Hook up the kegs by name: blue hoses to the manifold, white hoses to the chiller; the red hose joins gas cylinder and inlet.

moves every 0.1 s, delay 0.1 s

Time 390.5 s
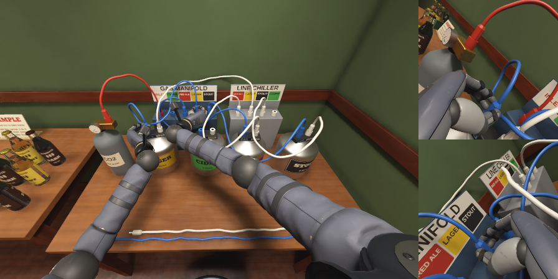C543 R485604418484521596598492518010t522537622i525563627m508561625r490543556l478542551e529595318 L431607385513524596598511484009t521463623i523437626m506440626r490457556l478458551e422621264

R497521503t501541474e497498500
R496522504e495500498
hold
R495521503
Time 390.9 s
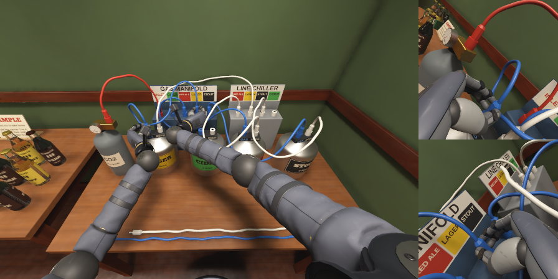C542 R485605418484520597598492518009t524538622i526564627m508561625r490543556l478542551e528594319 L431607386513524596598511484009t521463623i523437626m506440626r490457556l478458551e422621265

hold
L499501502
hold
R496519503
R498510502
R500500500
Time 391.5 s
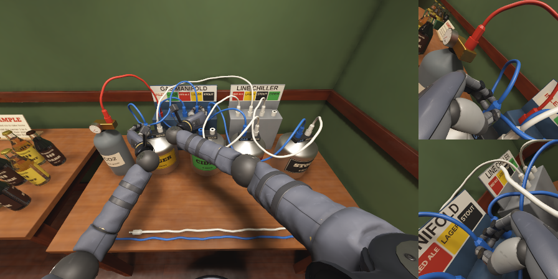C542 R485605418484520597598492518009t525539622i526564627m508561625r490543556l478542551e528594319 L431607386513524596598511484009t521463623i523437626m506440626r490457556l478458551e422621265

R500497500 L500500502
R499495501
hold
hold
